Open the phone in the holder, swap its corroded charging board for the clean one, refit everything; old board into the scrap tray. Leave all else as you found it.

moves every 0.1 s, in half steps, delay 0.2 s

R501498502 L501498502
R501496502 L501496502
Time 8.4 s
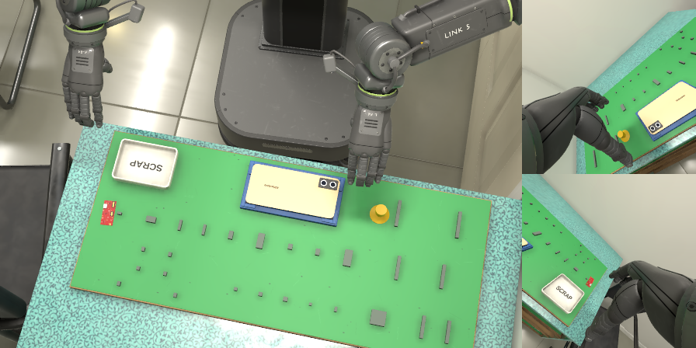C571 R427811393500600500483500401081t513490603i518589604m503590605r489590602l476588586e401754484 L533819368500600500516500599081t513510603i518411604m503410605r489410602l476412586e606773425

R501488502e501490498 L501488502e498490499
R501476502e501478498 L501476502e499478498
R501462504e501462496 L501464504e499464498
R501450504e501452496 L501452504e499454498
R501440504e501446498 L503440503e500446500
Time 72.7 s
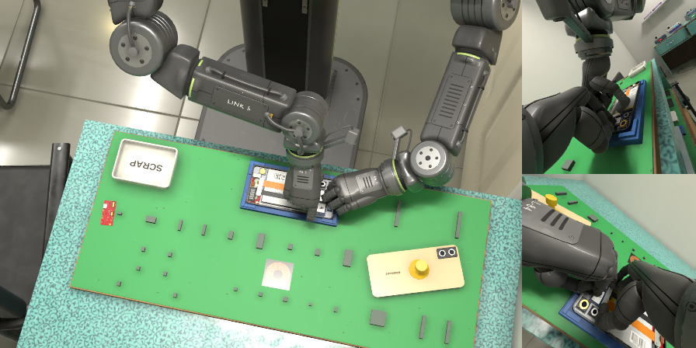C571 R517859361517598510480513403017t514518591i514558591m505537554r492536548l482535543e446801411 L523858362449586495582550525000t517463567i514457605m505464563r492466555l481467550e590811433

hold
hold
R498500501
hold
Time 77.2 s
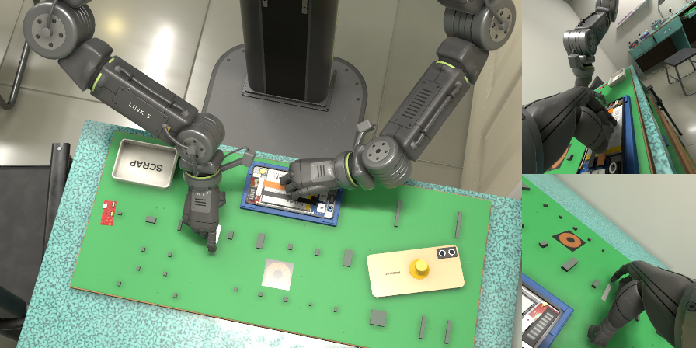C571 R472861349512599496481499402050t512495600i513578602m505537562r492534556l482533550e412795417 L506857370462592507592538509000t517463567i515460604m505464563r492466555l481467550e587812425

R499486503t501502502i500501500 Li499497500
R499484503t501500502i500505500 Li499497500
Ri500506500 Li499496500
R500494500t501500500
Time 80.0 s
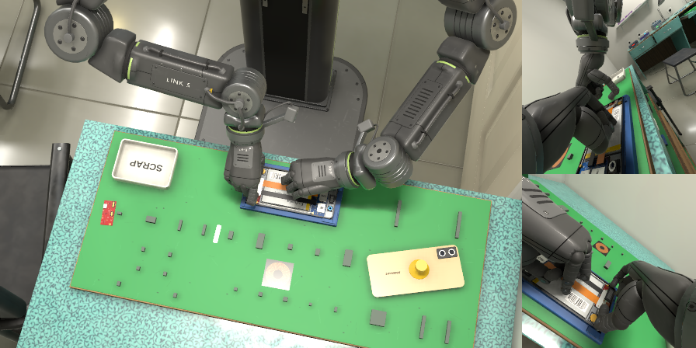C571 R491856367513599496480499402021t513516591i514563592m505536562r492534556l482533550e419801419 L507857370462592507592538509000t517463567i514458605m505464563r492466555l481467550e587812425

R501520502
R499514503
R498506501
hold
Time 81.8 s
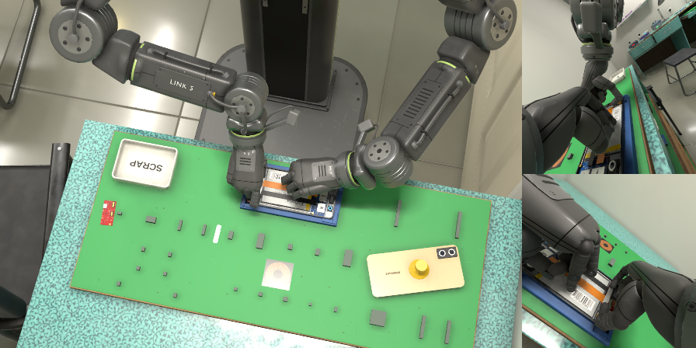C571 R492859367513599496481499402017t514519590i514559591m505537557r492534552l482533547e420802419 L507857370462592507592538509000t517463567i514458605m505464563r492466555l481467550e587812425

Rt500507498i501492497m500500498r500500498l501501498
hold
Rm500501498r500501498l500501498
hold
R496502501504500499500
R498500501506500498500
R498500501507500497500r500501499l500501499
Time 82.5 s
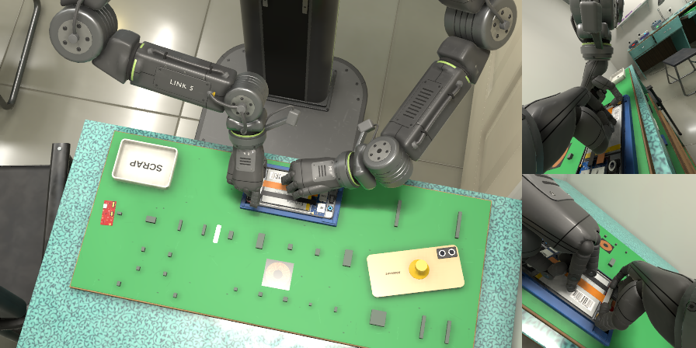C571 R492859367513599496481499402017t514519591i514559591m505537553r492534548l482534544e420802419 L507857370462592507592538509000t517463567i514458605m505464563r492466555l481467550e587812425

R498500501508500499500
R498500501510500498500
R498500501510500498500
R498498501509500496500
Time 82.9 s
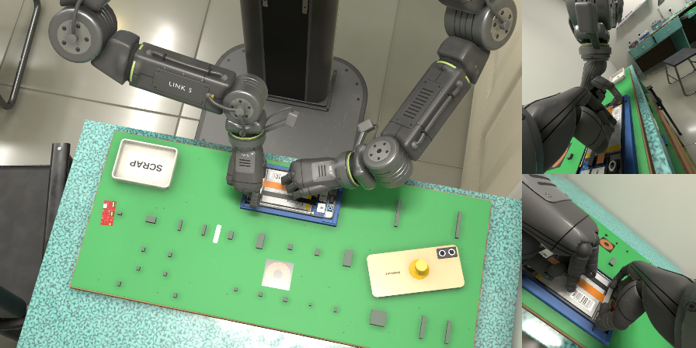C571 R492859367514599501481503402017t514519591i514559591m505538553r492535547l482535543e420802419 L507857370462592507592538509000t517463567i514458605m505464563r492466555l481467550e587812425

R498498501507500497500
R496498501507500497500
R498498501507500497500
R498496501510500498500
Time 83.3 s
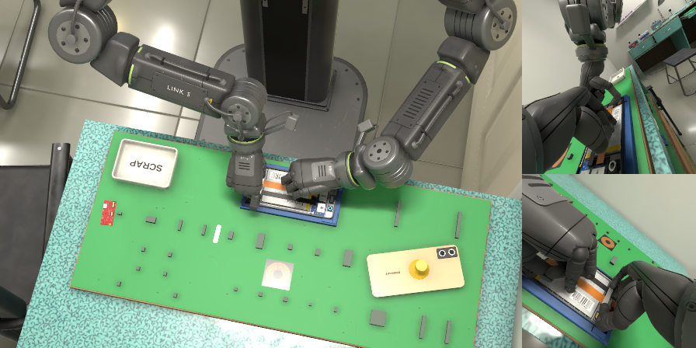C571 R492859367515599506481509402017t513518592i514558590m505538553r492535547l482535543e420801418 L507857370462592507592538509000t517463567i514458605m505464563r492466555l481467550e587812425

R498496501510500498500
hold
hold
Li499491501
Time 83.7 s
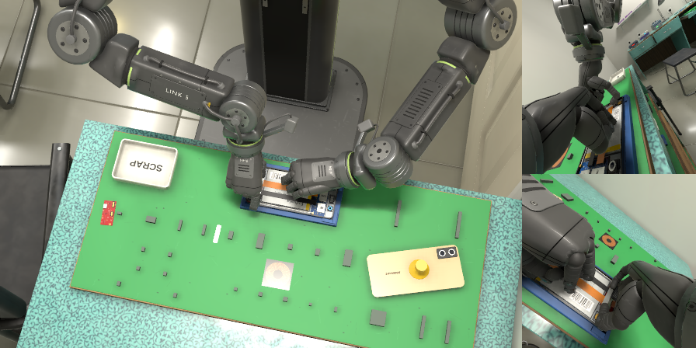C571 R492859367516598511481514403017t513519591i514558591m505538553r492535547l482535543e420800417 L507857370462592507592538509000t517463567i514457605m505464563r492466555l481467550e587812425

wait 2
R496492501
R496482500
R486466497497500499500e482484492
R472458489496500500500
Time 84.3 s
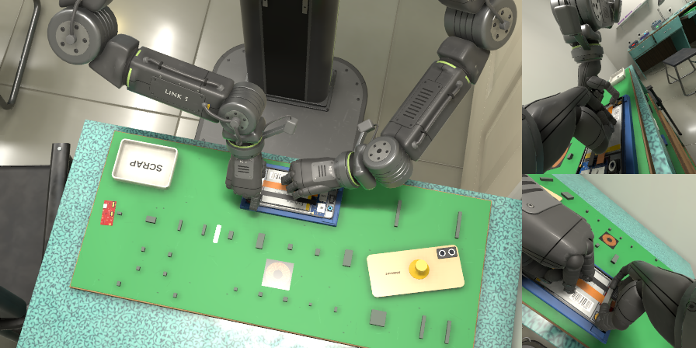C571 R492858367516598512481515403017t513519591i514558591m505538553r492535547l482535543e420800417 L507857370462592507592538509000t517463567i514457605m505464563r492466555l481467550e587812425

R442466477492500501500
R416482463488500502500 L495508504
R395494454486500503500 L494498502
R389500450484500504500e436472524 L497486503
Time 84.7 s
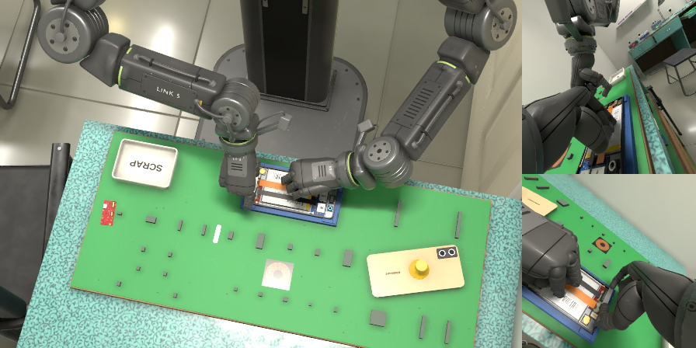C571 R486852364516598509481512403017t513519591i514558591m505538553r492535547l482535543e413796417 L507857370462592507592538509000t517463567i514457605m505464563r492466555l481467550e587812425

R393508453484500504500e444476523 L510478498
R404520459484502504500e456482525 L526478497i499497500
R433538474488502502500e478498521 L535494496i500504499
R458552486 L533512496i501506498
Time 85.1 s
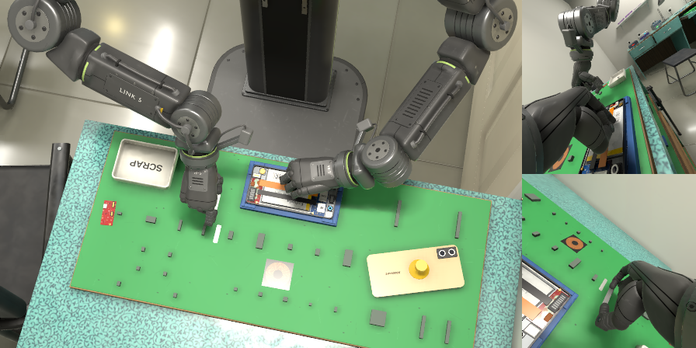C571 R468853355515599500481503402017t513519591i514558591m505538553r492535547l482535543e403792421 L507855369462592507592537509000t517463567i513453606m505464563r492466555l481467550e589811425

R483554496 L523526498
R493546498 L513526500
R498528501 L503518501
Li500499500
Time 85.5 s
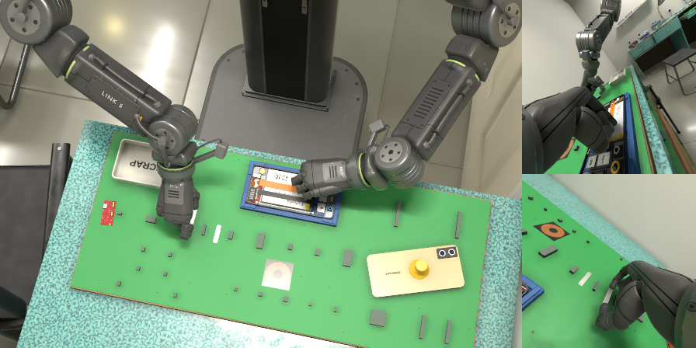C571 R461861352514599496480499402017t513519591i514558591m505538553r492535547l482535543e404794423 L512857369462592507592538509000t517463567i515461604m505464563r492466555l481467550e590810425

hold
hold
Rt501507498i501493498r499501500
Rt500502502i500497502m500500502r500500501l500500501
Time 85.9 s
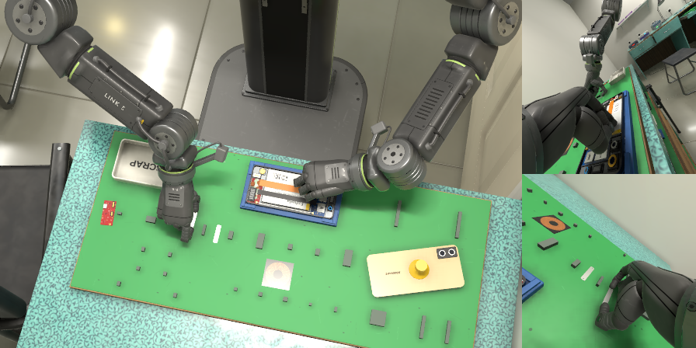C571 R461863352514599496480499402017t513519591i514559591m505538553r492535547l482535543e404795424 L512857369461592507592538509000t517463567i515461604m505464563r492466555l481467550e589810425

Rt500491508i499509508m500499506r500499503l501498504
Rt499483510i499519510m500500507r500499505l500499505
R500504500t498481509i499521508m500500505r500499504l501498506
Rt498478506i499523505m500500504l500499504
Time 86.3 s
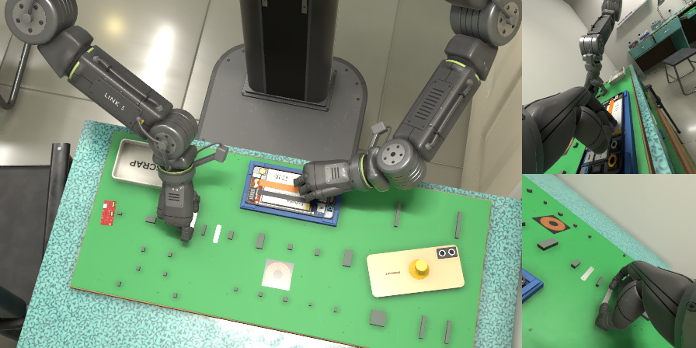C571 R461863352514599496480498402017t513518594i514559595m505537557r492535549l482534545e404795423 L512857369461592507592538509000t517463567i515461604m505464563r492466555l481467550e589810425

Rt498478502i500520501r500500502 Li499499500
Rt498476501i500514499
Rt498476500i500500499m500500501r500500502
Rt498478498i499494500
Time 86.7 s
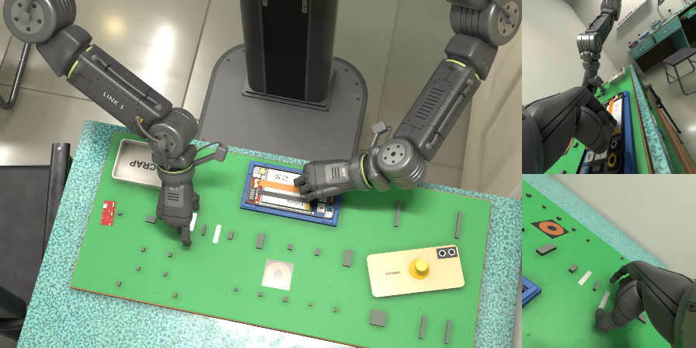C571 R461861351514599496480499402038t512510600i513585602m505537562r492534553l482533550e404794423 L512857369461592507592538509000t517463567i515460604m505464563r492466555l481467550e589810425

Ri500492501
R501520508r500500501
R500516506t500490498 Li499498500
R500510504t501499499i500495501
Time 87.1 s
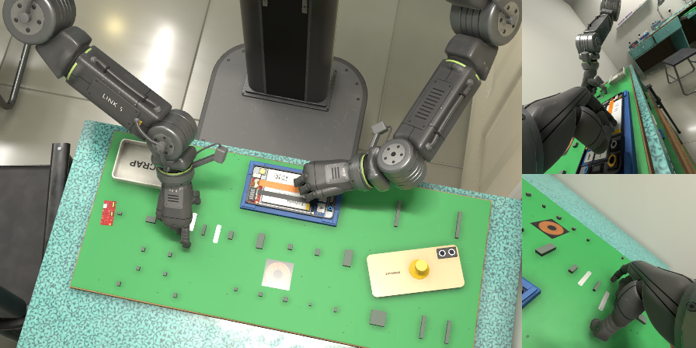C571 R461861352514599497480500402054t511493600i512582601m505537562r492534555l482533550e404794423 L512857369461592507592538509000t517463567i515460604m505464563r492466555l481467550e589810425

R499506503t501504501i500494501
R500502504t501507501i500493501
R499498503t500509501
R501494502t501510501i500493501
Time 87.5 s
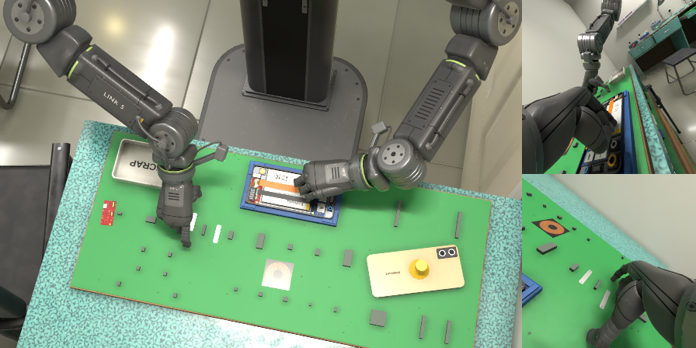C571 R461861352514599496480498402059t512488599i513583601m505537562r492534555l482533550e404794423 L512857369461592507592538509000t517463567i514460604m505464563r492466555l481467550e589810425

R501492502t499507500
R500486500t499504501 Li499497500
R500484500t500502502i500502500
Ri500503500 Li499496500
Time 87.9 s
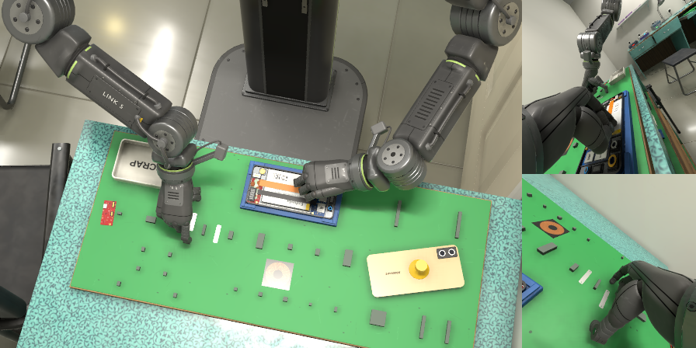C571 R461860352514599496480499402045t512499599i513575602m505537562r492534555l482533550e403794423 L512857369461592507592538509000t517463567i515461604m505464563r492466555l481467550e589810425

Rt500501501
Rt501500500 Li499495501
Li499495501
Li499494501
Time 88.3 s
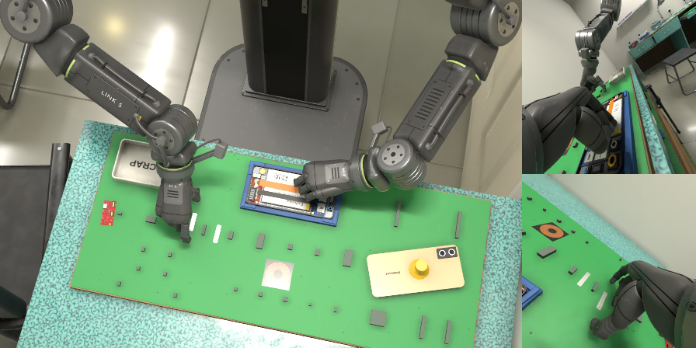C571 R461858352514599496480499402045t513500601i513578602m505537562r492534555l482533550e403794423 L512857369462592507592538509000t517463567i514460604m505464563r492466555l481467550e589810425

Li499494501
Li499494501
Li499493501
Li499493501
Li498492501
R501500502
Li498492501
Li498491501
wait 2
R499492498t499505495i500496493 Li498491502
R500482500t500512489i500490489 Li498490502
R510466505t500512490i500490490
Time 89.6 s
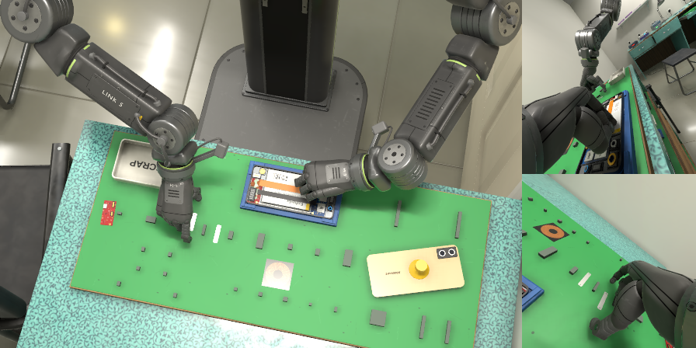C571 R461858352514599496480499402045t513500601i513578602m505537562r492534555l482533550e403794423 L513857369462592507592538509000t517463567i514459605m505464563r492466555l481467550e590810425

R525456516t501510494i501490495e496488491
R554464531t501509498i502491499e514502486
R583480546500502500500t501512500i501488500e535518485
R603496558t501510500i501490500e555534486
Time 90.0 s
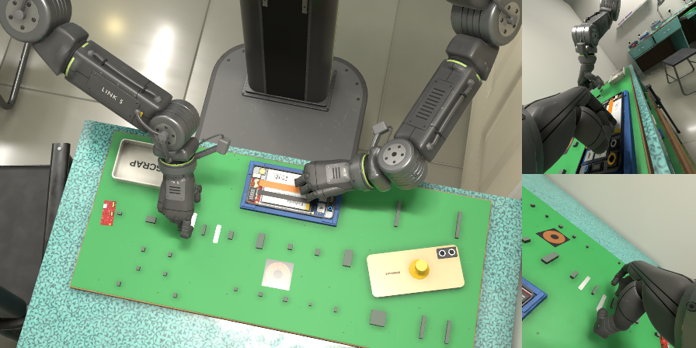C571 R464853354514599496480498402025t513513591i513565592m505537562r492534555l482533550e403792422 L513857369462592507592538509000t517463567i514458605m505464563r492466555l481467550e590810425

R608500560501502502500i501495500e565538486 Li498490502
R600502557501502502500i501497499e566536488
R587506549t500497499i501497499
R559520533500502500500i500494498m500500499r500500499l500500499 Li498490501
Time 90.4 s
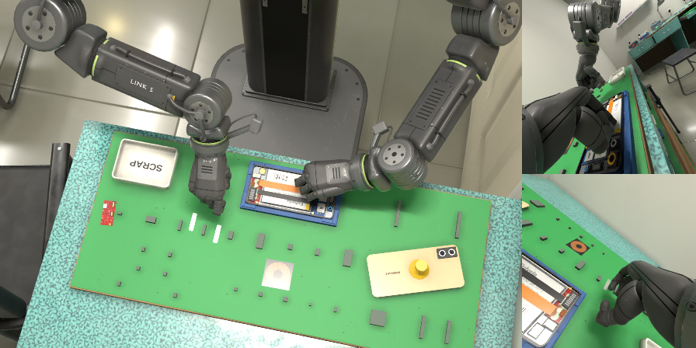C571 R480851363513599496479498402009t514524591i515555592m505537562r492534555l482533550e412798420 L513857369461592507592538509000t517463567i514458605m505464563r492466555l481467550e590810425

R533532520t500500499i500499500m500499500r500499500l501500500
R512528508t500503500m500500501
Rt500504500m500500501r500500501l500500501
Rt500501500i500499500m500501500
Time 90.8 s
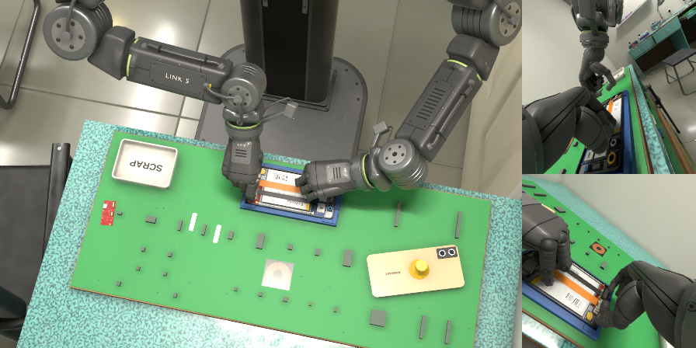C571 R491855368512599496478498402009t514522590i515551591m505536562r492534555l482533549e419802420 L513857369461592507592538509000t517463567i514457605m505464563r492466555l481467550e590810425

Rt500501500i499501500
Rt500501500
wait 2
Li498491501
R496500500
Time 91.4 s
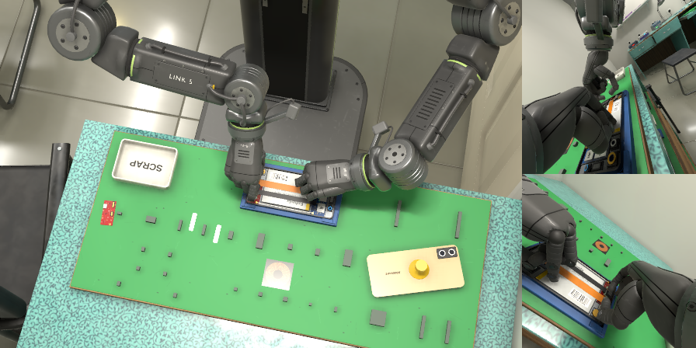C571 R491856369513599496478498402007t514526590i515553591m505537562r492534556l482533550e419802420 L513857369461592507592538509000t517463567i514457605m505464563r492466555l481467550e590810425

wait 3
R502510499
R506520500
R508524499
R504522500
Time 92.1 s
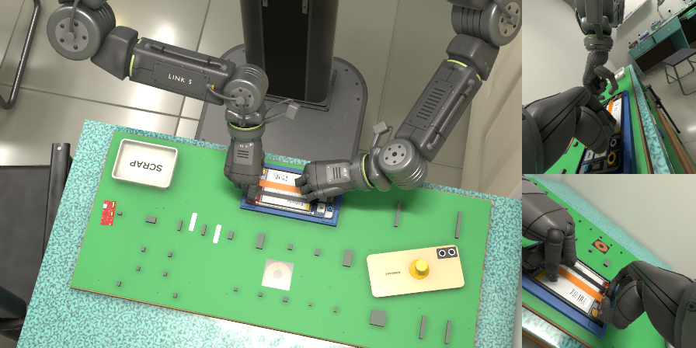C571 R491857369513599496478498402007t514526590i515553591m505537562r492534556l482533550e420803420 L513857369461592507592538509000t517463567i514458605m505464563r492466555l481467550e590810425

R500514500
hold
R498504501500500500500i500500501
hold
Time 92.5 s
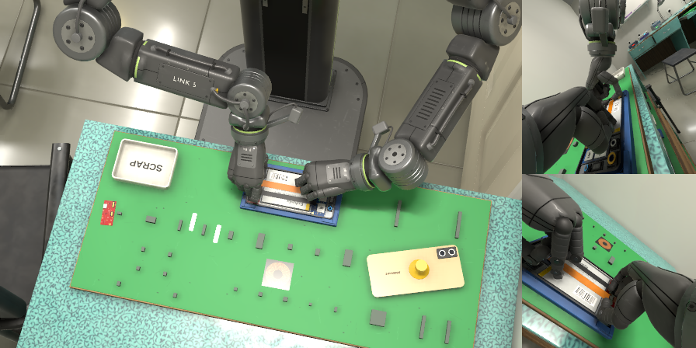C571 R492860368513599495478498402007t514526590i515553590m505537562r492534556l482533550e421804421 L513857369461592507592538509000t517463567i514458605m505464563r492466555l481467550e590810425

Ri500500502
hold
Rt500504500i500496501
hold
Rt500504500i500496501
Rt500498500i500496501
Rt500498500i500496501
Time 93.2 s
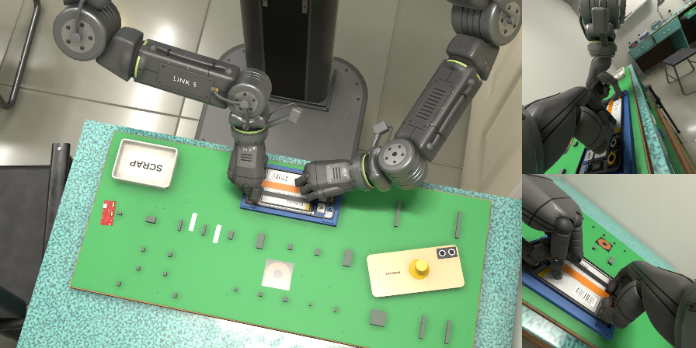C571 R492860368512599495478498402004t514528591i515550591m505537562r492534556l482533550e421804421 L513857369461592507592538509000t517463567i514457605m505464563r492466555l481467550e590810425

Ri500496501
Ri500495501
Ri500495500
Rt500502500i500499500
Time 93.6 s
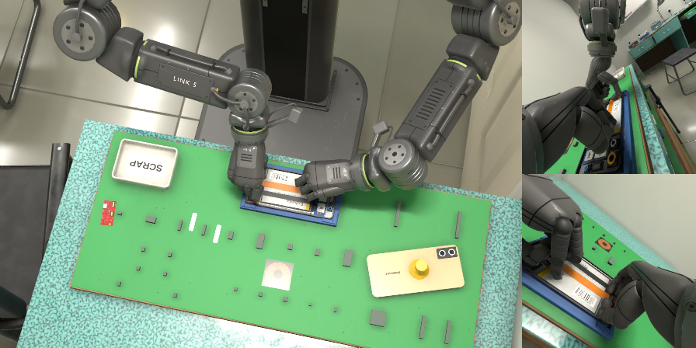C571 R492859368512599495478498403003t514526591i515547592m505537562r492534556l482533550e421804421 L513857369461592507592538509000t517463567i514458605m505464563r492466555l481467550e590810425

Rt501506498i501496498m500500499r500500499l501500499
Rt502511495i502492495m500500497r500500497l501500498
Rt502515492i503487492
Rm500500497l501500498 Li499492501
Rm500500497r500500498l500500498
Rr500500498
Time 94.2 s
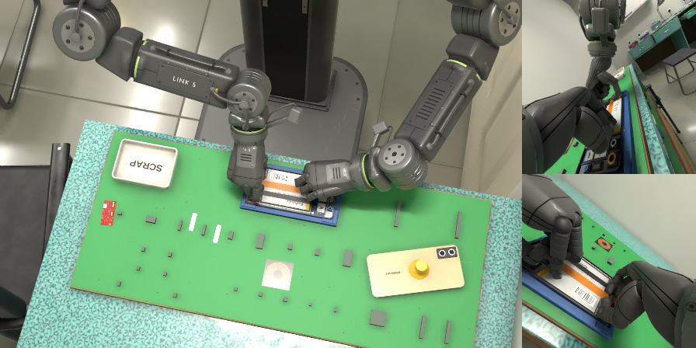C571 R492859368512599495478498402003t514527591i516547592m505537559r492534553l483533548e421804421 L513857369461592507592538509000t517463567i514458605m505464563r492466555l481467550e590810425

Rm500500497r500500498l500500498
hold
Rm500500498r500500498l501501498
Rm500500498r500500498
hold
Rt502515492m500500498r500501498l500500498
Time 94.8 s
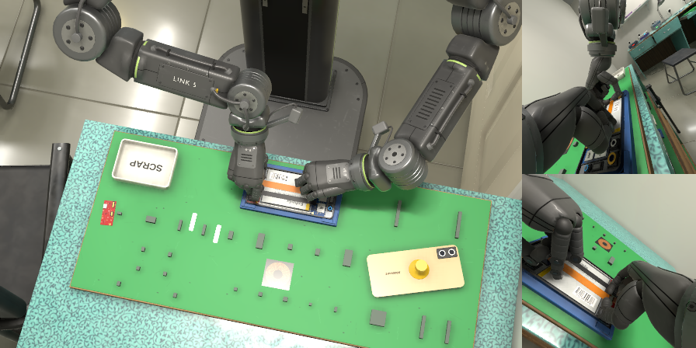C571 R492859368512599495478498402003t514527591i515547592m505537554r492534549l483534545e421804421 L513857369461592507592538509000t517463567i514458605m505464563r492466555l481467550e590810425

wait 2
R498504501 Li498492501
R498502501m500501500r499501499l500501500
hold
R498500501
hold
R498498501
Rt502513493i503489493r500501499l500501500
R498496501t501509496i501492496m500500499
Rt501507496i501493496
R499494503
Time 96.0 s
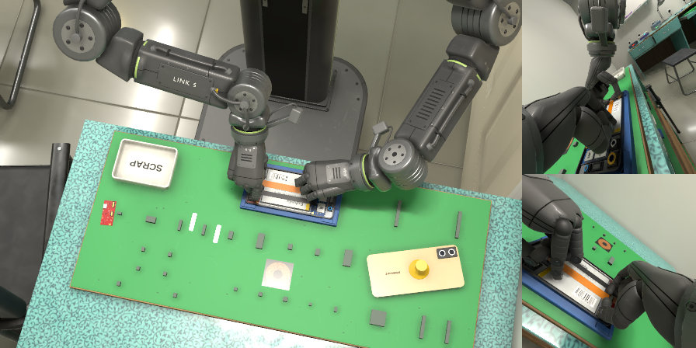C571 R492859368512599496478498402003t514527591i515547592m505538553r491536547l482535543e421804421 L513857369461592507592538509000t517463567i514458605m505464563r492466555l481467550e590810425

Rt502509495i502492495
R498496501t501508496i501493496
hold
R497496499
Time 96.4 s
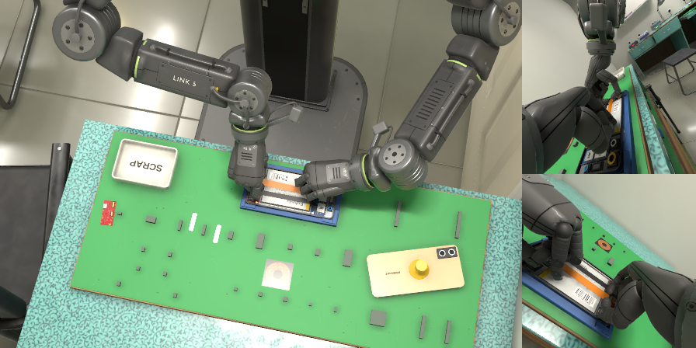C571 R492858368512599495478498402003t515527591i516547592m505538552r491536547l482535543e421804421 L513857369461592507592538509000t517463567i514458605m505464563r492466555l481467550e590810425

hold
R498498501
hold
hold
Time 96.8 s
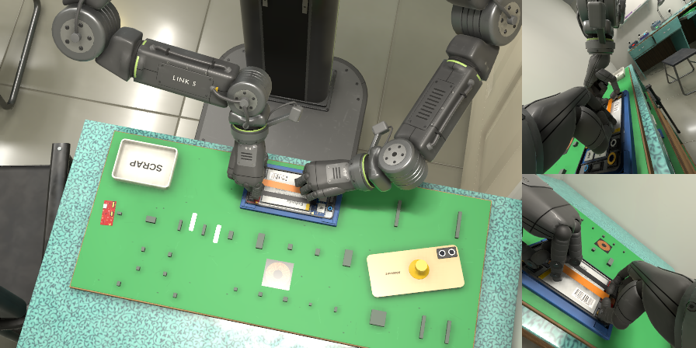C571 R492858368512599495478498402003t514527591i515547592m505538552r491536547l482535543e421803421 L513857369461592507592538509000t517463567i514458605m505464563r492466555l481467550e590810425

hold
R498494501
R495488498e495490491
R476486481
R451490461
R423494437499500498500 Li498492501
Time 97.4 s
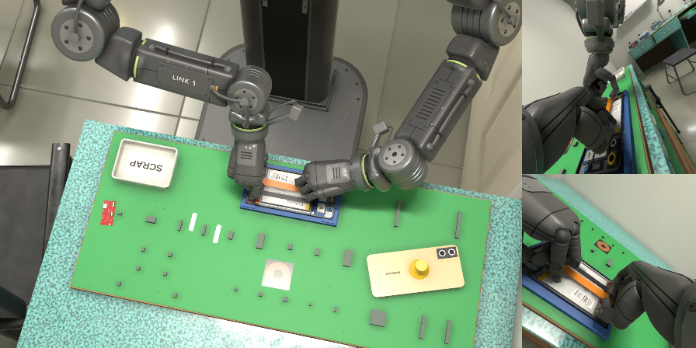C571 R491856368512599495478498402003t514527591i515547592m505538552r491536547l482535543e420802420 L513857369461592507592538509000t517463567i514458605m505464563r492466555l481467550e590810425

R403498423499500496500
R391498415e443460496
R388498412499500496500e449458494
R390498411499500496500e458460490
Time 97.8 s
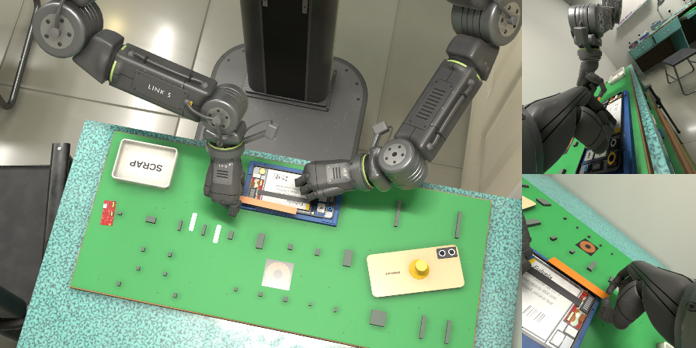C571 R477856356514599495478498402003t514527591i515547592m505538552r491536547l482535543e412797419 L513857369461592507592538509000t517463567i514458605m505464563r492466555l481467550e590810425

R396500415499500496500e469466492
R411516429499500496500t501510495i502492495m500500501e485478493 Li498491501
R430530445t501511494i502490494
R458542467t501513494i502489494
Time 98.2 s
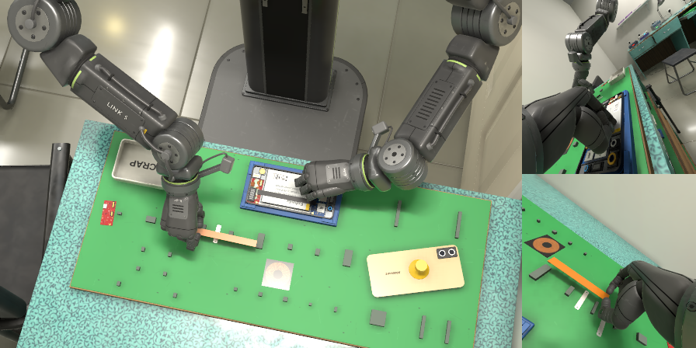C571 R462856343515599495478498402003t514527591i515547592m505538552r491536547l482535543e407792418 L513857369461592507592538509000t517463567i514458605m505464563r492466555l481467550e590810425

R479542484t502514493i501488493
R492530496t502515492i501487492
Rt501510495i500490494
Rt501507496i500493496m500500499
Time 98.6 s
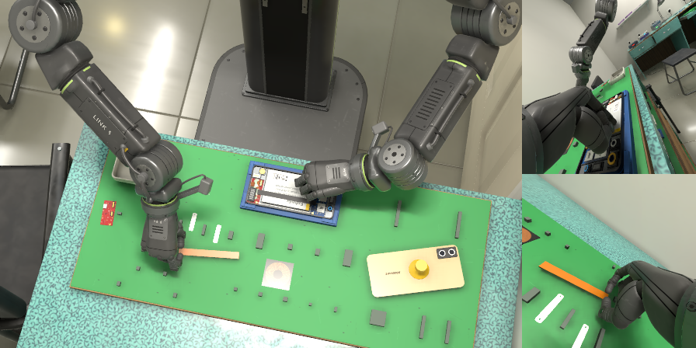C571 R455863337516599495478498402002t514528591i516547593m505538553r491536547l482535543e408792417 L513857369461592507592538509000t517463567i514458605m505464563r492466555l481467550e590810425

Rt502509495i502492495
Rt502510494i502491494
Rt502512494i502490494
Rt500506497i500495497
Rt499500500i499500500
Rt500499500i500501500
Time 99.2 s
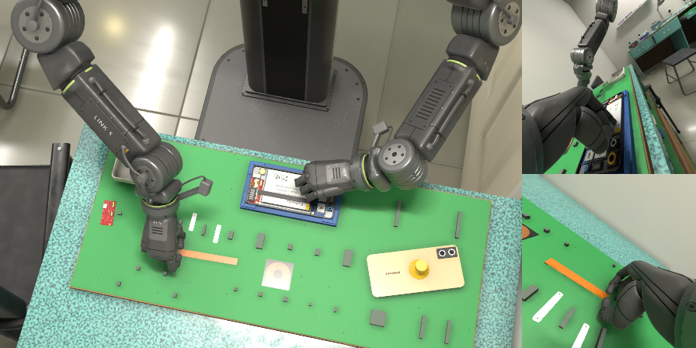C571 R455863337516599494478498402003t514527591i516547592m505538552r491536547l482535543e408793417 L513857369461592507592538509000t517463567i514458605m505464563r492466555l481467550e590810425

Rt500498500i500502500
Rt500497500i500503500
Rt500496500i499503500
Rt500493500i499507500m500499504r500499503l500498502
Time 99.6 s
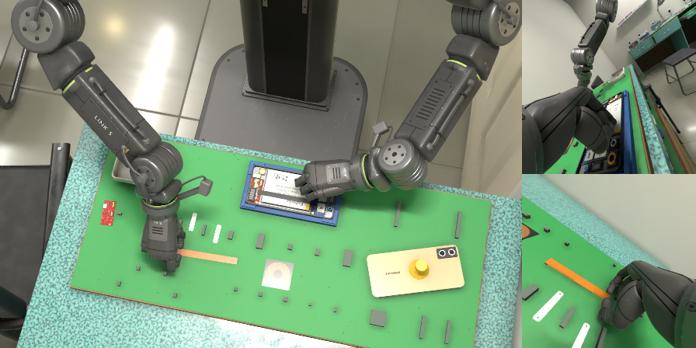C571 R455863337516599494478498402004t514526591i516548592m505538552r491536547l482535543e408793417 L513857369461592507592538509000t517463567i514458605m505464563r492466555l481467550e590810425

Rm500499505l500499502
Rr500498506l501498505
Rm500500505r500500504l500500503
Rm500500505r500500503l500500502
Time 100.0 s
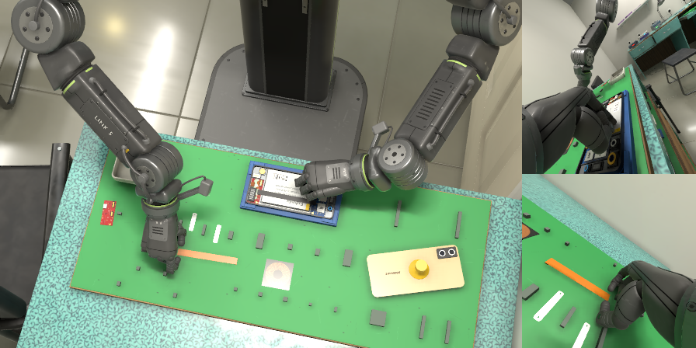C571 R455863337516599495478498402012t514521590i515554592m505537555r492535549l482534544e408793417 L513857369461592507592538509000t517463567i514458605m505464563r492466555l481467550e590810425

R498496501r500500502l500500501
R498490501t500500501m500500503l500500501
R498482501t500501500r500500502l500500501
R498480501t500503500l500500501
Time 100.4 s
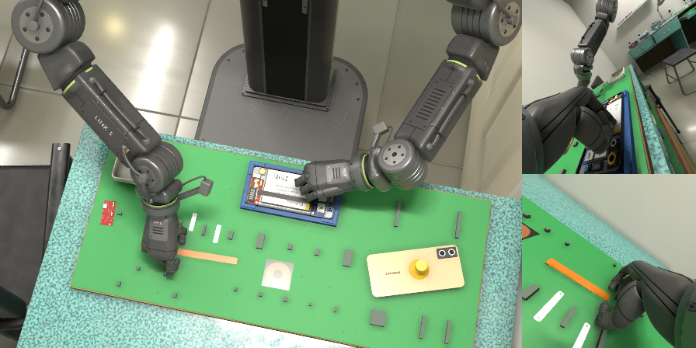C571 R455863337516599495478498402015t514519590i515556592m505537561r492535553l482534548e408792417 L513857369461592507592538509000t517463567i514458605m505464563r492466555l481467550e590810425

Rt500504500r500500501
Rt500503500r500499501
Rl501500501
hold
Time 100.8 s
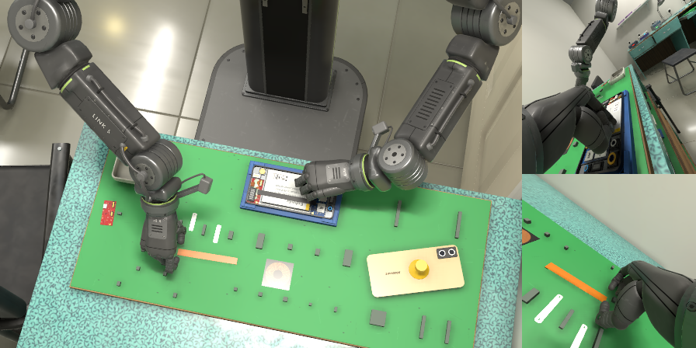C571 R455860337516599494478498402012t514522591i515556592m505537562r492535555l482533549e407792418 L513857369461592507592538509000t517463567i514458605m505464563r492466555l481467550e590810425

hold
Rl500499501
hold
R500500500
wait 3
R498492501t500502500i500497500
R501480502t500502499i500498499
R504460505t501506497i501494497m500500498r500500498l500501498
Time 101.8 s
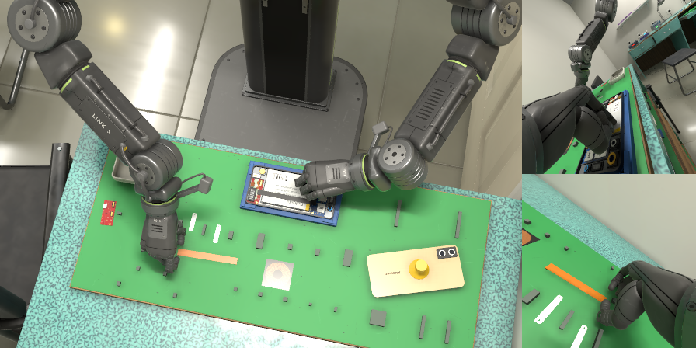C571 R455860337516599495478498402010t514523591i515556592m505537562r492534556l482532550e407792417 L513857369461592507592538509000t517463567i514458605m505464563r492466555l481467550e590810425

R516448513t500502500i500499500m499500500r500500499l501500500
R545454534t501503499i501495499m500500499l500500499e491492499
R572472556501500502500t500498501i500500501m500500501r500500501l500500501e508506499
R593488572t500500499i500498500e523520498
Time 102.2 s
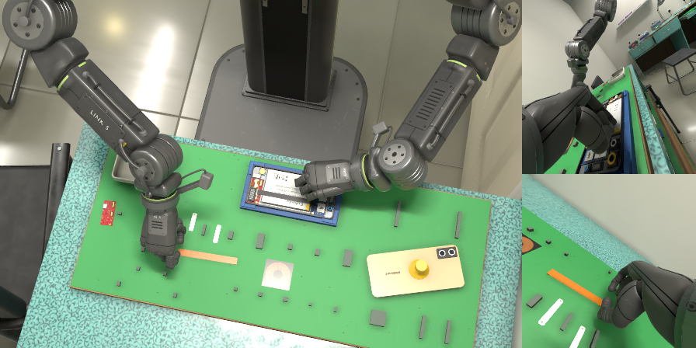C571 R456855338516599494478498402004t515527589i515551590m505537561r492534555l482533549e405790418 L513857369461592507592538509000t517463567i514458605m505464563r492466555l481467550e590810425

R602496577501502504500t500506498i501494498m500500499r500501499l500500499e535530497
R603498577t500500501i500501501m500500501r500500501l501500500e544534497
R600502578e550534496
R592502570503500501500m500500501r500500501
